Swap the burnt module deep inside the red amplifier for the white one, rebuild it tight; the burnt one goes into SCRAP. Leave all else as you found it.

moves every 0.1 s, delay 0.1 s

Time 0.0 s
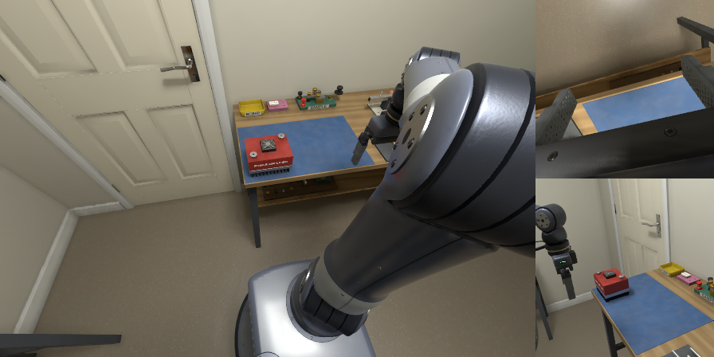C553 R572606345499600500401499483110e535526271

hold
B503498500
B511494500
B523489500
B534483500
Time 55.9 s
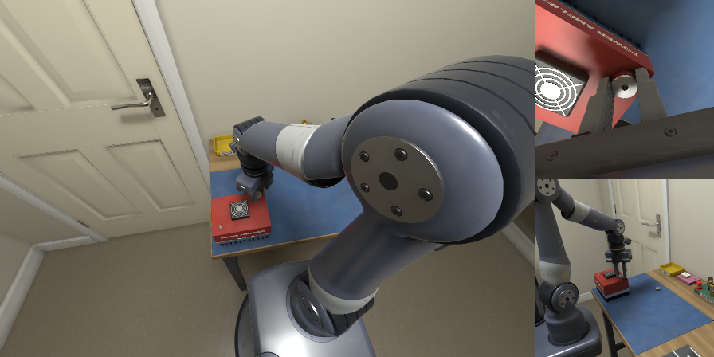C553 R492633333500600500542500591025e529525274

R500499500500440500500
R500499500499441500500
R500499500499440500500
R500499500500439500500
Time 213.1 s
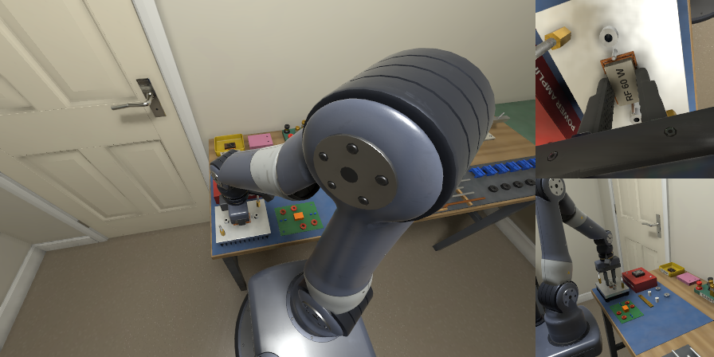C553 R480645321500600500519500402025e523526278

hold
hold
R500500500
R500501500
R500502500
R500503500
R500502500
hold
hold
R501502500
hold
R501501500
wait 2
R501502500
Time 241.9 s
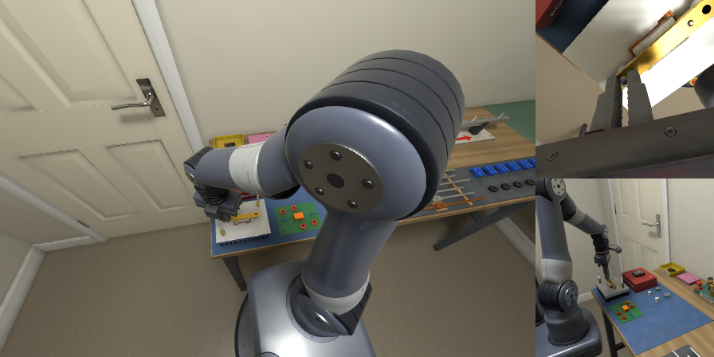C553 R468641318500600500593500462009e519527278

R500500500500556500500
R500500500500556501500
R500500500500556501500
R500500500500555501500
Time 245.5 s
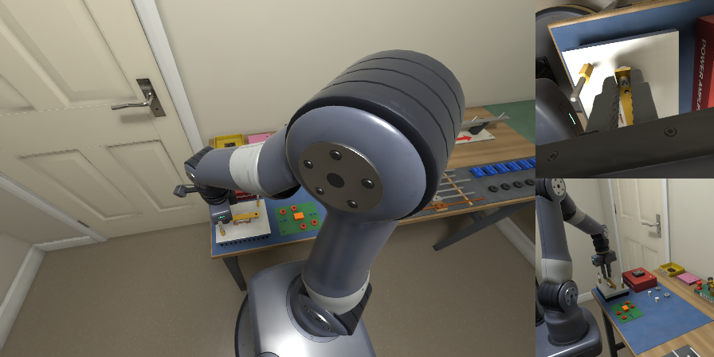C553 R468641319500600500461500592015e519527279

R501500500500444499500
R500499500499444500500
R501499500499444500500
R501500500500445500500
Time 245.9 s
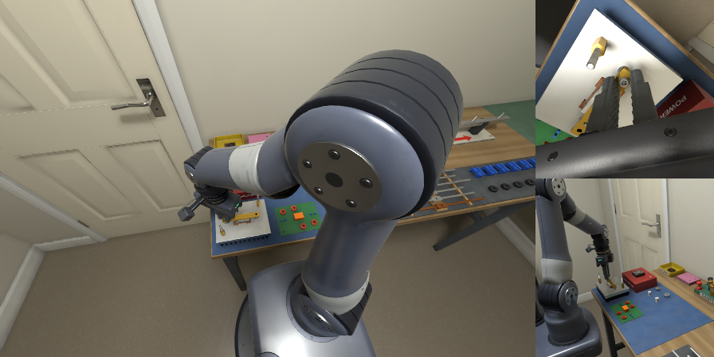C553 R468641319500600500405500532015e519527279

R501500500500444500500
R501500500500444500500
R501499500500445500500
R500499499500444499500
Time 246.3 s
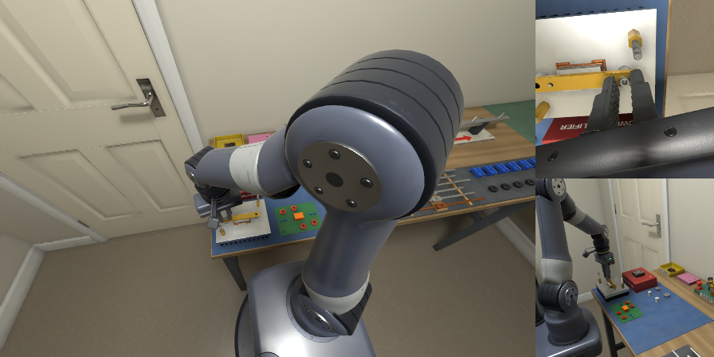C553 R469641319500600500413500451015e519527279

R500500500500445499500
R501500500500444500500
R501499500500445500500
R501499500500445500500
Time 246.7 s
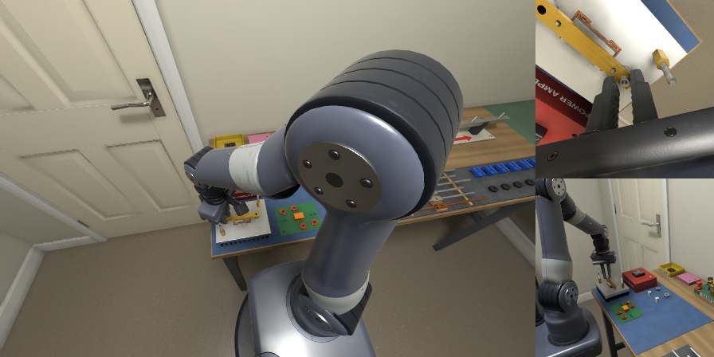C553 R469641319500600500477500403015e519527279

R501500500500444500500
R501500500500444500500
R501500500500444499500
R501499500500444499500
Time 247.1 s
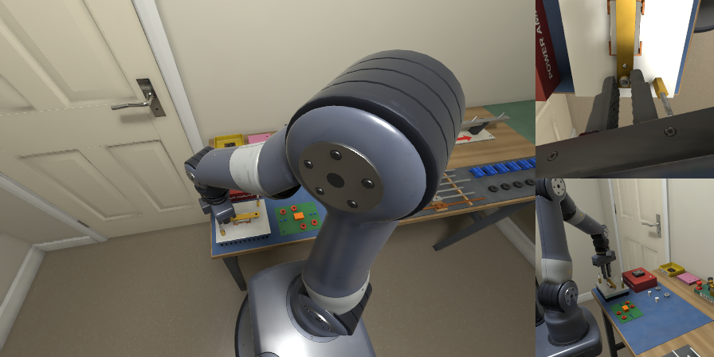C553 R469641319500600500547500412015e519527279

R500499500500444500500
R500500500500445500500
R501500500500445500500
R501500500500445500500
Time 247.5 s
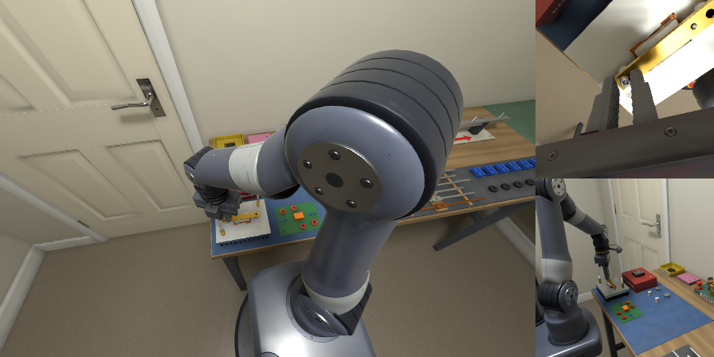C553 R468641319500600500599500486015e519527279

R501499500500444500500
R501499500500447499500
R501500500500468500500
R501500500500489500500
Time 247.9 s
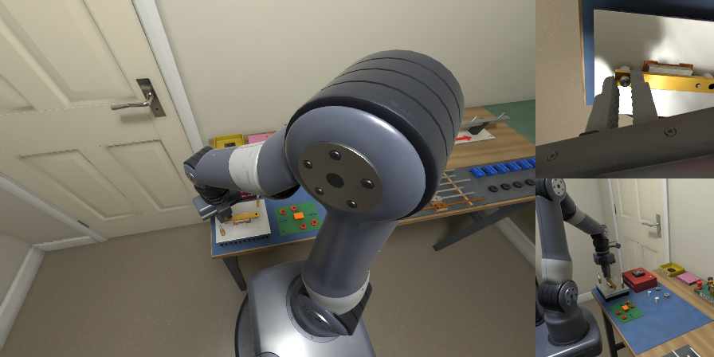C553 R468641319500600500580500560015e519527279

hold
R500499500500500500485
hold
hold
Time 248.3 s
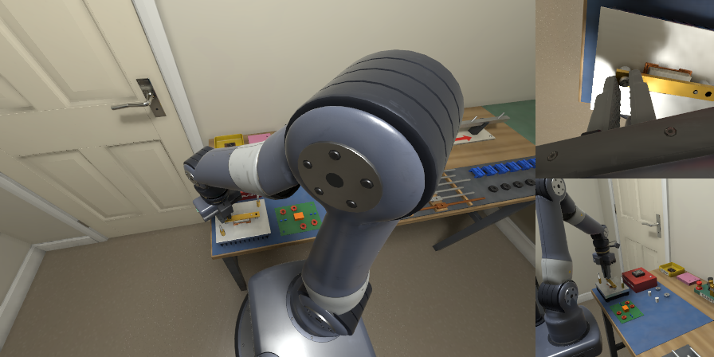C553 R468641319500600500578500563012e519527279

hold
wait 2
R501500500500523500500
R501500500500546501500
R501500500500555501500
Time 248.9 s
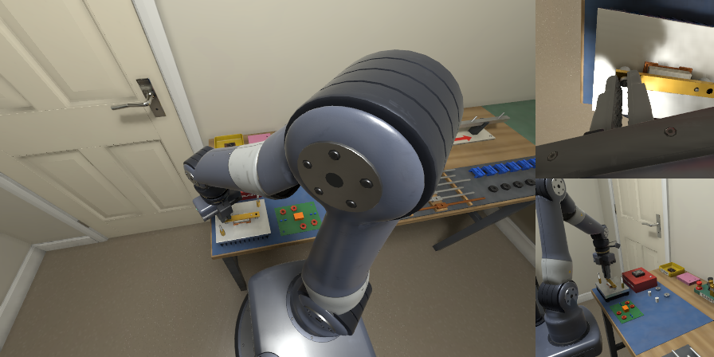C553 R468641319500600500586500552009e519527279

R501500500500555500500
R501500499500555500500
R500500499500555501500
R500500499500555501500
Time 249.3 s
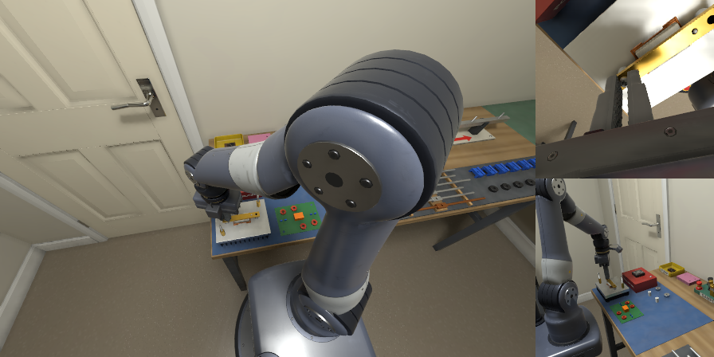C553 R469641319500600500596500472009e519527279

R500500500500556501500
R500500500500556501500
R500500500500556501500
R500500500500556501500
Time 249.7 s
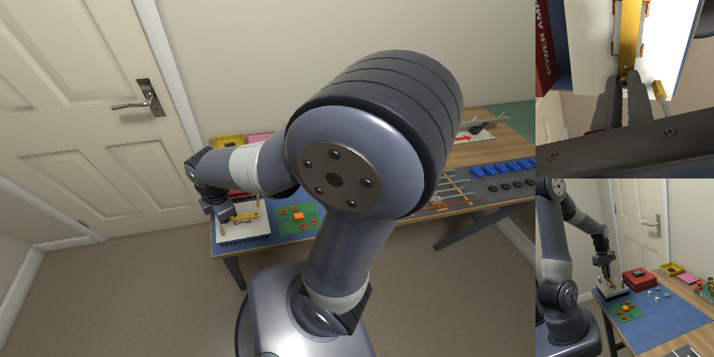C553 R469641319500600500553500415009e519527279

R500500500500555500500
R500500500500556500500
R500500500501556501500
R500500500501556501500
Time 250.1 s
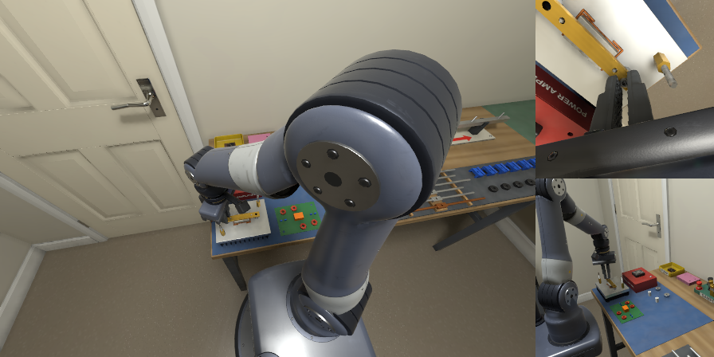C553 R469641319500600500473500404009e519527279

R500500500500556500500
R500500500500556500500
R500500500501556501500
R500500500501555501500
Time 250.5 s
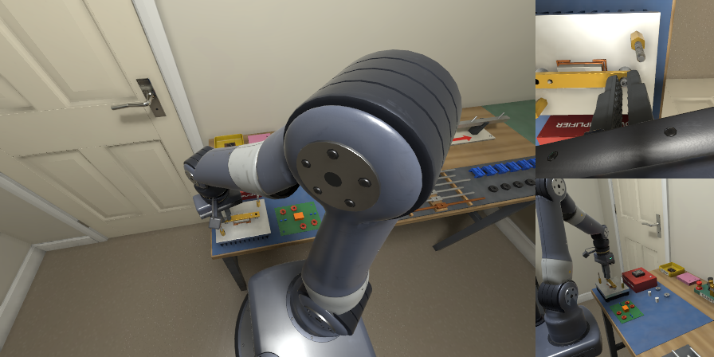C553 R469641318500600500406500465009e519527279

R500500500500556501500
R500500501500556501500
R500500501500556501500
R500500501500556501500
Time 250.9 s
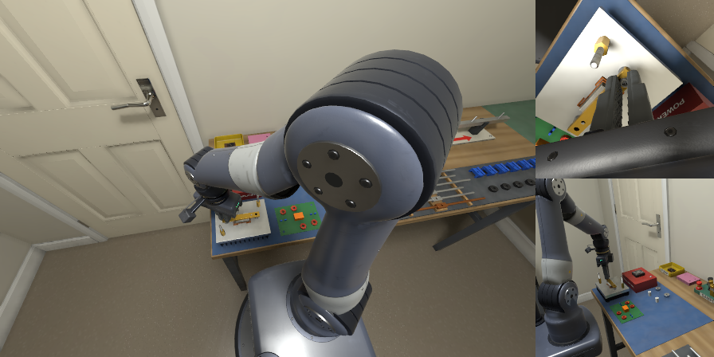C553 R468641318500600500411500546009e519527279

R500500501501556501500
R501500500501556500500
R501500500501556500500
R501500500500555501500
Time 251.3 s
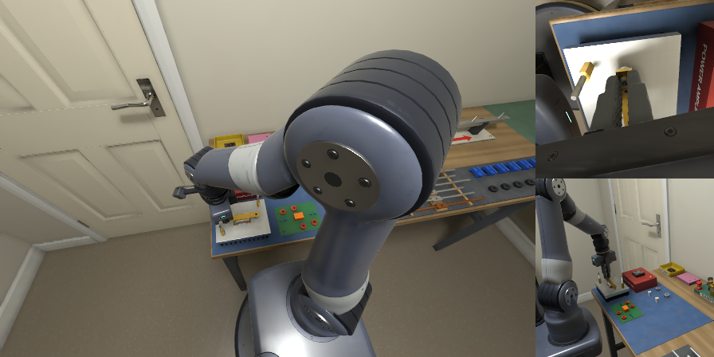C553 R468641319500600500475500597009e519527279

R501500500500552501510
R501500500500532500506
R501500500500511500500
R501499500500502500500
